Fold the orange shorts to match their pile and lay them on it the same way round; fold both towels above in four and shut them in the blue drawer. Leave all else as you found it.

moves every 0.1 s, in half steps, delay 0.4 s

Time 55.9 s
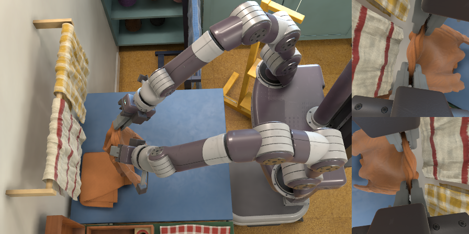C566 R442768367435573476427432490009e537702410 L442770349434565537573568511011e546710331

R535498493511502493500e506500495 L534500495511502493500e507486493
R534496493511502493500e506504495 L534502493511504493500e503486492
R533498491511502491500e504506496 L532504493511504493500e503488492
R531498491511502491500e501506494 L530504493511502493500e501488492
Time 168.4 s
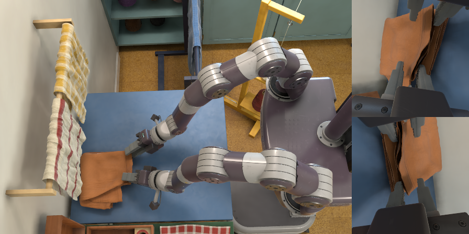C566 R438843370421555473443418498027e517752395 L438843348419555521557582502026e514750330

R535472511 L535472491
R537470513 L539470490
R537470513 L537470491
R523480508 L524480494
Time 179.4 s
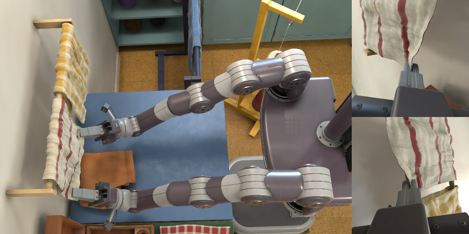C566 R408781367433435464569428503002e506788400 L407782320428431498431572498002e507787320

R556484503500500476500 L558478501500500478500
R560478503500500474500 L562470500500500474500
R564462502501500472500 L566456502501500470500
R566448502501498468500 L568444502501500468500
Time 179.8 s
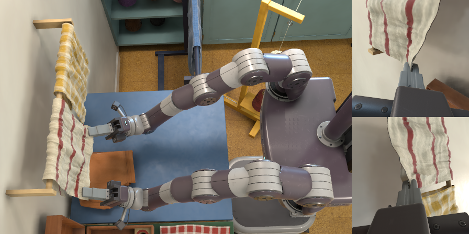C566 R415781367426443464561421502002e510773399 L416781320420439497439580498002e510770320

R570434502501498466500 L569434504501500466500
R570426502501500466500 L569428504501500466500
R570428500501500466500 L569428504501500468500
R568436500501500468500e608412520 L569434504501500470500e616404498
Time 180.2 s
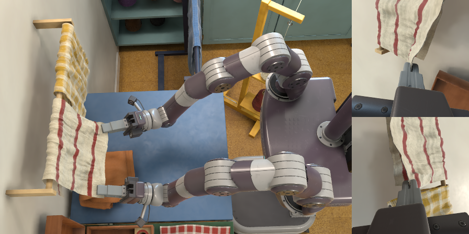C566 R428775368416459463543410501002e520751400 L429774320410457497457590499002e519746321

R564442500499500472500 L564442502500500474500
R560446503500500476500 L560446503500500476500
R553452503500500478500e549462512 L553452503500500478500e578430497
R546462500500498482500 L546460502500500482500
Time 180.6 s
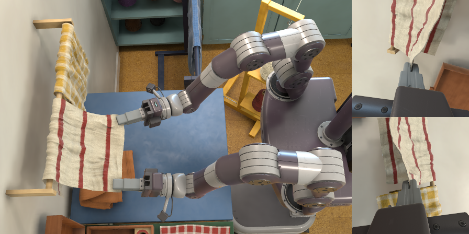C566 R443761369409481463520402501002e539724403 L445760321402480497480598499002e538719321

R538468501501498484500e527462508 L536470501501500486500e558456497
R532470501501500486500 L530470501501500488500e548462498
R528476499501500488500e516472505 L526476502501500490500e542474498
R524480500501500492500e512484503 L522480502499500492500e536482499
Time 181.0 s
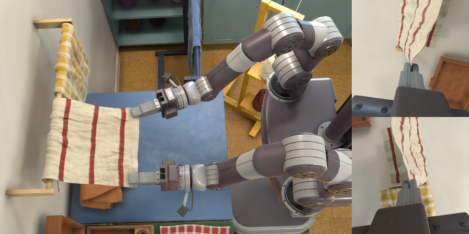C566 R456751369407496463504400501002e558711407 L457750321400497497497600500002e559703321

R514488501e514486505 L514490501499500494500e518496498
R504494500500500498500
R500500500
hold
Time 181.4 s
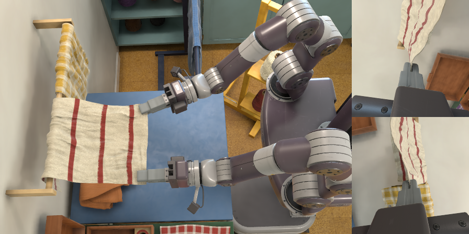C566 R462745369407505463495400500002e566701409 L463745321400505497505600500002e571696320

hold
hold
hold
R500498500
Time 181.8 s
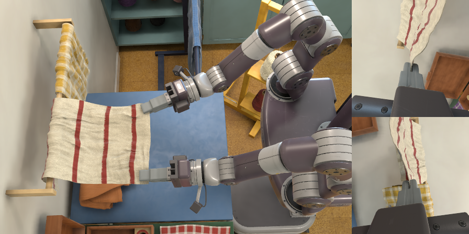C566 R463744369407506463493400500002e568699410 L464744321400507497507600500002e573695320

L500500502
hold
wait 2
B499502498
B496508493
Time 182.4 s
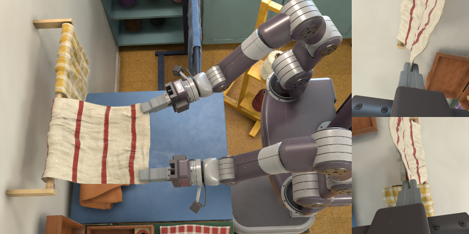C566 R463744369407506463493400500002e568699410 L464744322400507497507600500002e573695320

L504498498 B491516486
B486525478
R507496491 B481533470
B477541464
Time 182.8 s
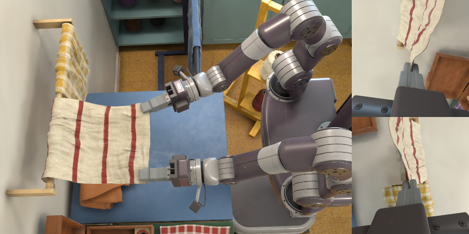C566 R463744370407506463493400500002e568699410 L464744322400507497507600500002e573695320

B474547459
B472553454
B471557450
B469560447
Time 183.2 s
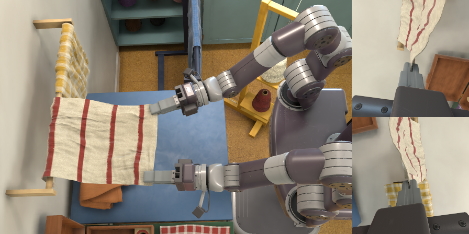C566 R471744368405506470493400501002e577699402 L468744320400507504507600500002e577695312

B468561446
B468561446
B469560447
B470558449
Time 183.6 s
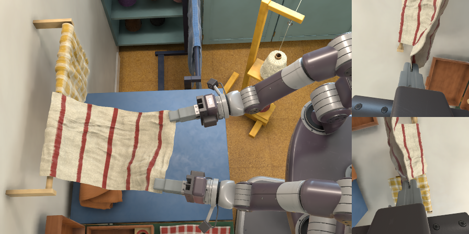C566 R484744362402506484494400502002e593699382 L475744315402507518507600499002e581695293

B472554453
B474549457
B477543462
B480535468
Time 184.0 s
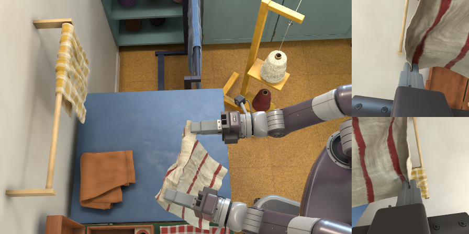C566 R499744354400506500494400502002e609699356 L483744309406507534506600498002e583695270

B484527475
B489520482
B494511490
hold
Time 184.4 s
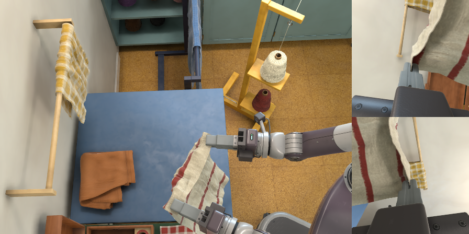C566 R509744345401506512494400503002e619699333 L487744302411507545506600497002e582695251

hold
hold
hold
hold
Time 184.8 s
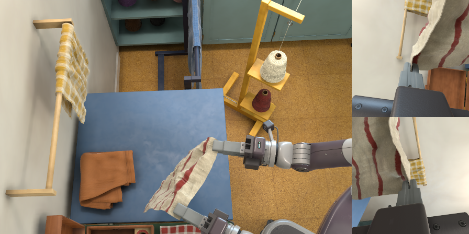C566 R512744342402506517494400503002e623699322 L488744300413507549506600497002e580695243

hold
hold
hold
hold
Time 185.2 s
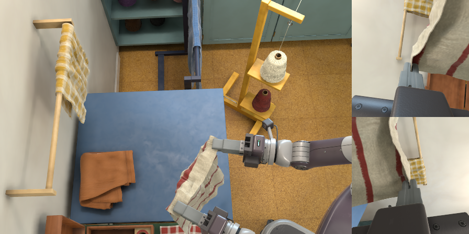C566 R512744343402506516494400504002e623699323 L488744302413507549506600497002e581695243

hold
hold
hold
hold
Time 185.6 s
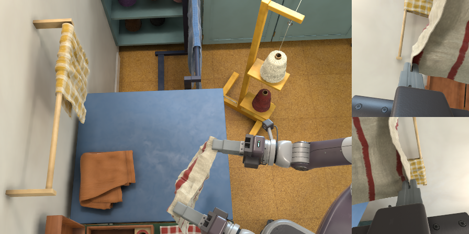C566 R512744343402506517494400503002e623699322 L488744301413507549506600497002e581695243

hold
hold
hold
hold
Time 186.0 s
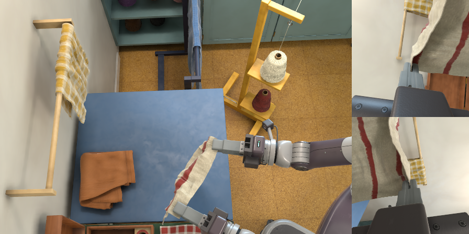C566 R512744343402506517494400503002e623699322 L488744301413507549506600497002e581695243

hold
hold
hold
hold
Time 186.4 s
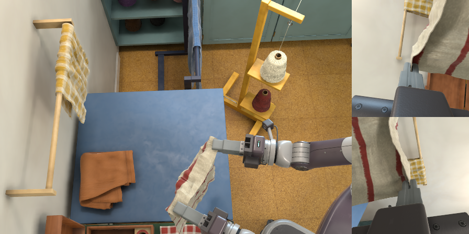C566 R512744343402506517494400503002e623699322 L488744301413507549506600497002e581695243

hold
hold
hold
hold
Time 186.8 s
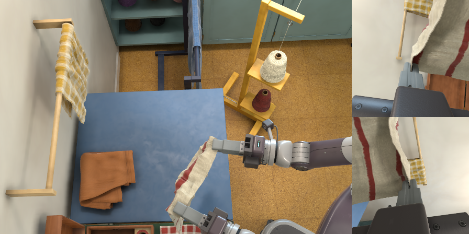C566 R512744343402506517494400503002e623699322 L488744301413507549506600497002e581695243

hold
hold
R506500497500504500500 L500500502500504500500
R512502495498508498500 L500502504498508498500
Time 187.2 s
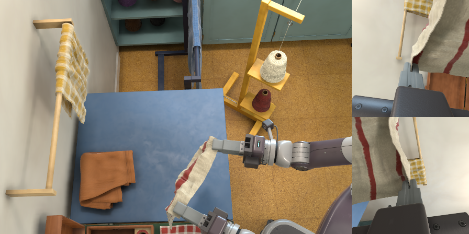C566 R512744343402506517494400503002e623699322 L488744301413507549506600497002e581695243

R516502495498510498500 L499502506498512498500
R518504494498512498500e506496497 L499502506498514498500e488492503
R519506492498516496500e501486494 L499506508498516496500e490494503
R521506492498520496500e499482492 L499508510498518496500
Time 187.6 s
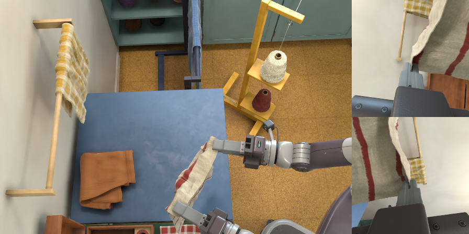C566 R513744343402506518494400504002e623699322 L488744302414507551506600496002e580695243

R525508490498522496500e497484492 L499510512496522496500e490500503
R529508487498526496500 L499512516496526496500
R531510485495528494500 L500512518495528494500
R531512483495532494500 L500512520495532494500
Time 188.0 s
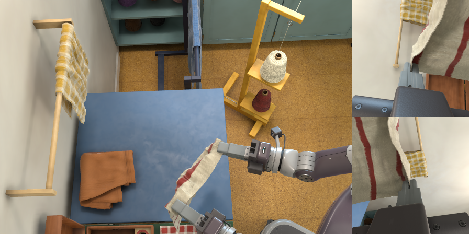C566 R516745341404509528493400507002e624697321 L487745303420510559508600494002e578694243

R531516483495534494500 L502514524495534494500
R530516481495536494500 L502516526493536495500
R530516479493536495500 L504518526491536495500
R528516479492536497500 L506518524492536497500
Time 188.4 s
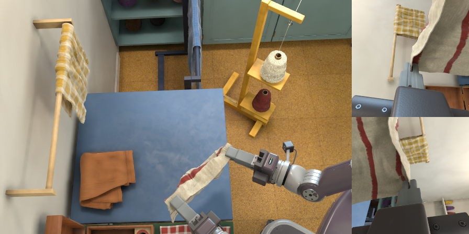C566 R523748338412513546491401511002e624694319 L487748307433514573509599489002e574695244

R526516480492534499500 L506518526492534497500
R522514480492532499500 L506516526492532497500
R520514480494530499500 L508514525494530499500
R518512482494528499500 L508514523494528499500
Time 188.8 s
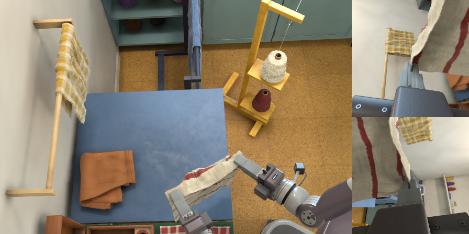C566 R529752334427519566491402518002e620695315 L487752313455520587509598482002e565696245

R514512483494524501500 L508512519494524499500
R511510485496520500500 L508510517496520498500
R511508489496518500500 L507508515496516500500
R509506491496514500500 L507506513496514500500
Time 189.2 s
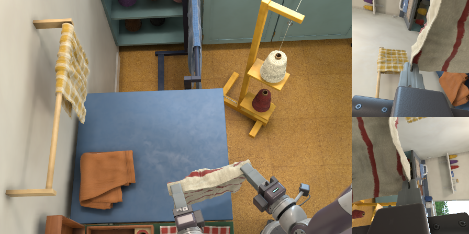C566 R534756330445524580494403525002e613697308 L488755318477526594506597475002e555699247

R507504491498512500500 L507504511498512500500
R507504493498510498500 L507504509498508500500
R506502495 L507500505498504500500
hold
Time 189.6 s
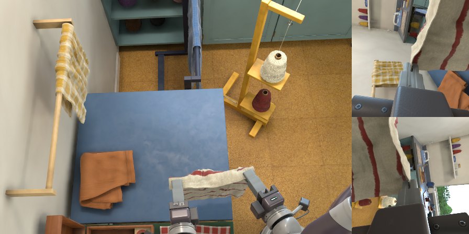C566 R536758327457527586498404529002e607699304 L488758322490530595503596471002e549702249

L504498502
hold
hold
hold
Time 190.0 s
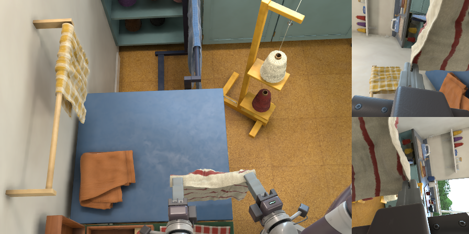C566 R536759325462529588498405531002e605700302 L489759323496531595501595469002e546704250

hold
hold
R504498502 L504496502
hold
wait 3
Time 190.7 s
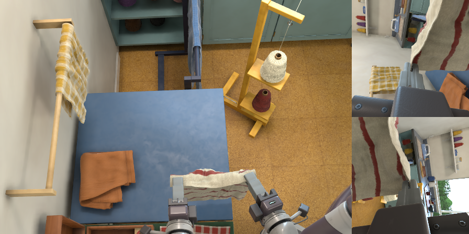C566 R536759325462529588498405531002e605700302 L489759323495531595501595469002e546704250

R505508516498500500500e507510511 L505506516498502500500e501514506
R505518534496500500500 L505516534496502500500
R504524544494500501500 L504524544496500500500
R504524546494500501500 L504524546496498500500
R504532548496500500500 L502532546496498500500
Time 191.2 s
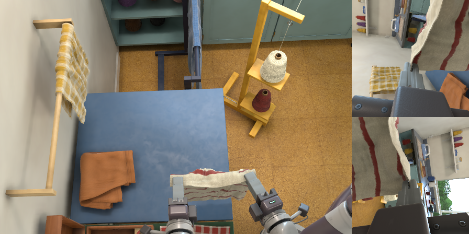C566 R536759325462529588498405531002e605700302 L489759323495531595501595469002e546704250

R504534548496500500500 L502534548494500501500
R503540552494500501500 L503540554
R501544558494500501500 L501544558496500500500
R501548560494500499500 L499548560494498501500
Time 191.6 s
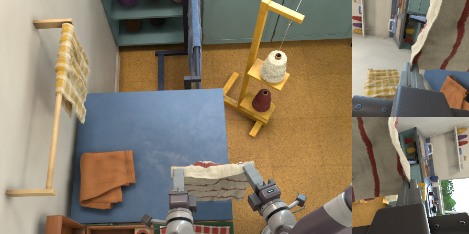C566 R536764334462532587498406534002e606701306 L489764332496533594502594467002e545707255

R501548560494500501500 L499548560494498501500
R503546556494500501500 L501546556
R503546552 L501546552496500500500
R500544548496500500500 L501544550496500500500
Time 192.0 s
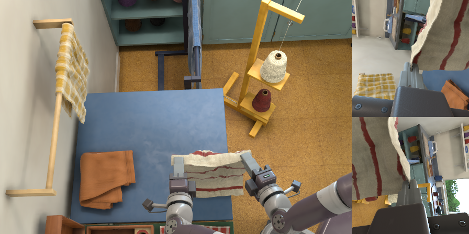C566 R536773345462534586499407537002e603703309 L489772343497537593501593463002e541713262

R500542548496500500500 L500542548496498500500
R502540546496498500500 L500540544496498500500
R502540544496498500500 L502538544
R502540542 L500538544498500500500
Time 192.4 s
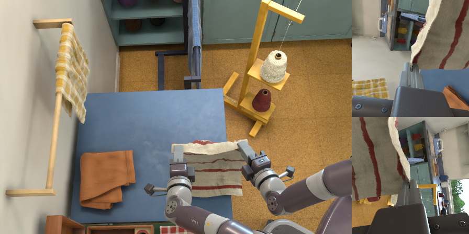C566 R536783358462538585498408540002e598706314 L488783356497540592502592460002e537721271

R500538540496500500500 L500538542496500500500
R500538540 L500538540
R502538540496500500500 L499538538498498500500
R501538538 L501538536498498500500
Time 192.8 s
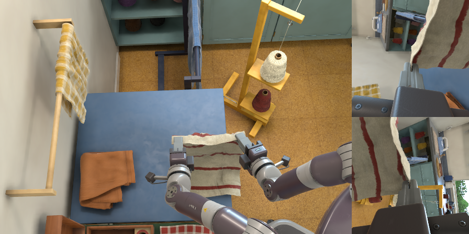C566 R535792368462540583498409542002e593711319 L488792366496542591502591458002e535729278

R501538534498500500500 L501536536496500500500
R501536532496500500500 L499536534
R501532530 L499534530498498500500
R502520518 L501520516
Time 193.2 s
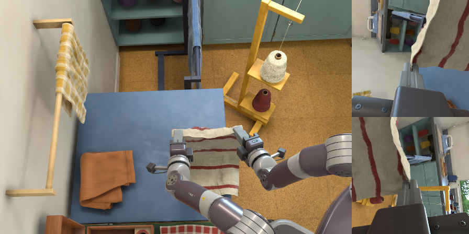C566 R535801378462542583498411545002e588716325 L487801376497544589502590456002e533739285

L502504504
R504498498
hold
hold
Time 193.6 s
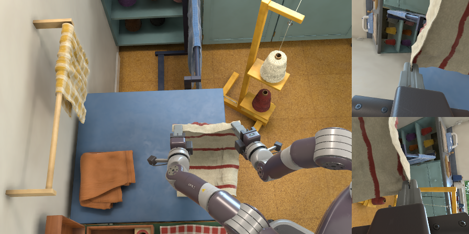C566 R534810385462544582498411547002e584722331 L487809384497547588502588453002e532749290

hold
R498498498 L500498498
L500498496
L500498496
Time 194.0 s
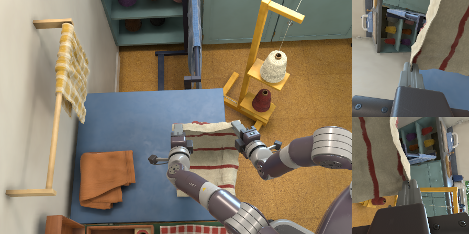C566 R535810386462544582498411546002e583722332 L487810384496546588502589454002e532749290

hold
hold
hold
hold
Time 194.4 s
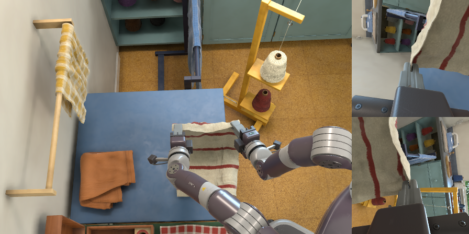C566 R534810386462544582498411546002e583722331 L487810384496547588502589454002e532750290

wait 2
R502510482498500500500 L500510482498500500500
R503522468496500498500 L501522466496500500500
R504526459494500499500 L500526460496502500500
R504526459494500501500 L500526460494502501500
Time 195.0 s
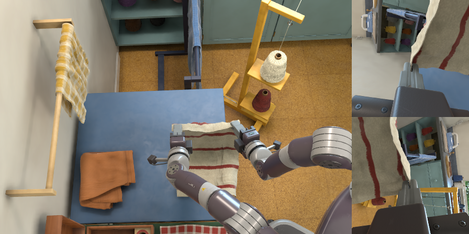C566 R534810386462544582498411546002e583722331 L487810384496547588502589454002e532750290

R504528459496500500500 L500528460494500501500
R504530459496500500500 L500530458494500499500
R504528457494500501500 L502528458494500499500
R504528457494500501500 L502528456494500501500
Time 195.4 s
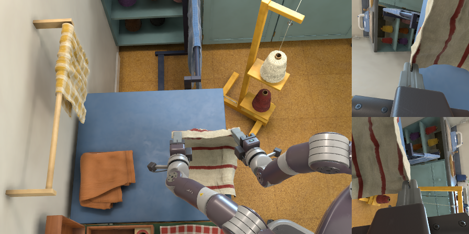C566 R535815379463546580498413549002e582724329 L486815378496549587502587451002e531749288

R506530455494500499500 L502530454494500501500
R506532453494500499500 L502532452494500501500
R506532453494498501500 L502532452494500501500
R506532455492500501500 L502530454494500499500
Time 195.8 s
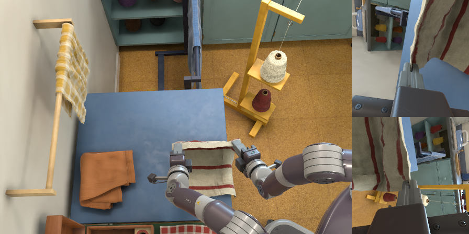C566 R535822371463549579498415552002e579728323 L486822369496552585502585448002e530748285

R506532457492500499500 L500530458494500499500
R507532461494500499500 L500532460494500501500
R507534463494500499500 L501532464494500501500
R505532465494500501500 L499530466494498501500
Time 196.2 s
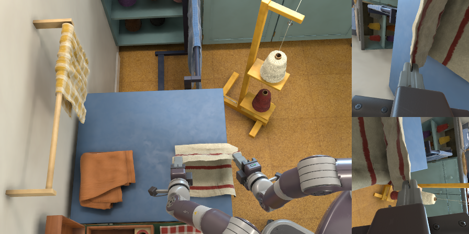C566 R536829361462552577498417555002e576732317 L486829359496556583502583444002e528748281

R505532467494500501500 L501532468494498501500
R507534469494500499500 L501532468494500501500
R505534471492500499500 L499532470494500501500
R506532473 L499532472494500501500
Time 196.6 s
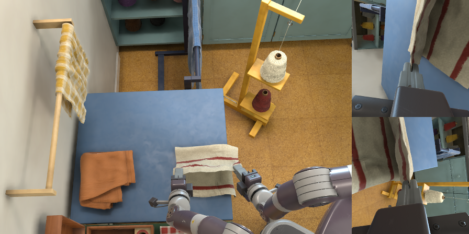C566 R536836352462556574498419559002e574737311 L487836350497559581503581441002e526749278

R506532475494500499500 L500532474492498501500
R506534475494500499500 L500532474492498501500
R506534477492500501500 L500532476494500501500
R506532481 L498530480496500500500
